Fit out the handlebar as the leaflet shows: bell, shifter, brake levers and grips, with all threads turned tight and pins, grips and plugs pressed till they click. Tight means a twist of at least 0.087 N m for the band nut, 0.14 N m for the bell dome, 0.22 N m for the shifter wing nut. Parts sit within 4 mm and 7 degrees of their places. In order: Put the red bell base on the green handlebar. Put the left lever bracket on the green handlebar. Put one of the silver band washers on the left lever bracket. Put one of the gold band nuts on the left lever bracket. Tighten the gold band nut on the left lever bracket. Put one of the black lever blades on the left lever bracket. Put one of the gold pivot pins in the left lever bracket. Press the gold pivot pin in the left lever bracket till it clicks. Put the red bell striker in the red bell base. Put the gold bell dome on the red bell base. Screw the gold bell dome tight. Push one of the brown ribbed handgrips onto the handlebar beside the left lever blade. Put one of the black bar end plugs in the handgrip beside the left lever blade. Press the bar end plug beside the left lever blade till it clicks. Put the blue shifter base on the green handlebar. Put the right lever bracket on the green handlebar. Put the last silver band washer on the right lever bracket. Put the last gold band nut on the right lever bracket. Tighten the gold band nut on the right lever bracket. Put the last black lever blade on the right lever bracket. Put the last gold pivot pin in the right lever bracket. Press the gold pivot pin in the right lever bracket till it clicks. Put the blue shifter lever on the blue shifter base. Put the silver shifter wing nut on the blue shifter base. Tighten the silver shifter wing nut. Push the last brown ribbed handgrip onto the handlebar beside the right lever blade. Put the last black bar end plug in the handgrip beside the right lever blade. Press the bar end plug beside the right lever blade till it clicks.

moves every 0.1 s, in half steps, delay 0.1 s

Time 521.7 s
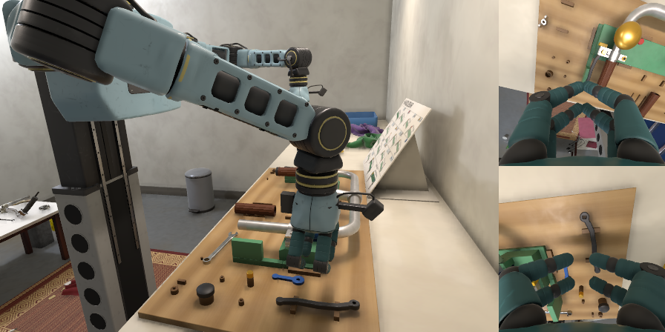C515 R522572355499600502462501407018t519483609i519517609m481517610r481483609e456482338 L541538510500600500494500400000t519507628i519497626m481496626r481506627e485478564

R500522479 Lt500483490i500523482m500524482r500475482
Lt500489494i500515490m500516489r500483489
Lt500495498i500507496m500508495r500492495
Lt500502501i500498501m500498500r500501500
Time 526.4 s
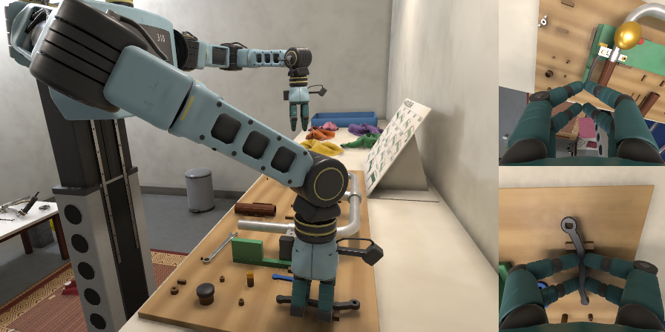C515 R521586352500600500468500405003t519490608i519510608m481509608r481490608e458489340 L541538510500600500494500400001t519510630i519494628m481492628r481509628e485477564

Lt500479488i500528480m500529480r500471481
Lt500474482i500535470m500536470r500463470
Lt500480487i500528478m500528478r500471478
Lt500487492i500520486m500521486r500479486
R499496501 Lt500493497i500511493m500512493r500488493
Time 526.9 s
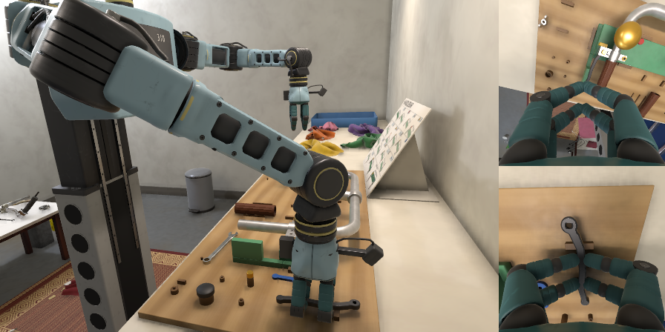C515 R521586352500600500468500405003t519490608i519510608m481509608r481490608e458489340 L541538510500600500494500400000t519506628i519497626m481496626r481506626e485477564

R498490504 Lt500499500i500503499m500503499r500497499
R494478508 Lt500505503i500494503m500495503r500505503
R486466521 Lt500504502m500495502
R476450536501500501500
